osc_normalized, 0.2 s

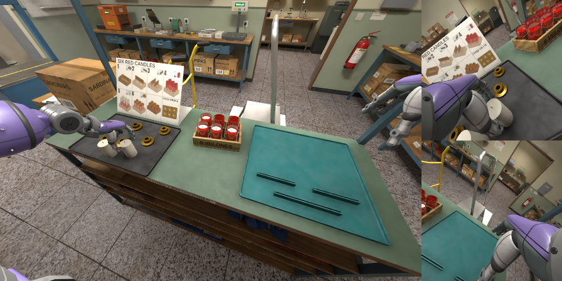R 497 -253 307, 0 0 -100, 100 0 0, 96, tips 15 -12 123, 21 106 124, 4 106 125, -13 107 122. L 406 495 77, 0 -1 -100, -100 -1 0, 58, tips 15 -10 125, 24 -83 126, 6 -83 126, -10 -40 66. Base. Camera 140 26 508, 66 23 -72, 32 -95 0

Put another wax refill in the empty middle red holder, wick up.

[0.000, 0.000, 0.000, 0.000, 0.000, 0.000, -1.00, 0.000, 0.000, 0.000, 0.000, 0.000, 0.000, 0.000, 0.000, 0.000, 0.000, 0.000, 0.000, 0.000, 0.000, 0.000, 0.000, 0.000, 0.000, -0.03, 0.000, 0.000, 0.000, 0.000, 0.000, 0.000, 0.000, 0.000, 0.000, 0.000, 0.000, 0.000, 0.000, 0.000, 0.000]
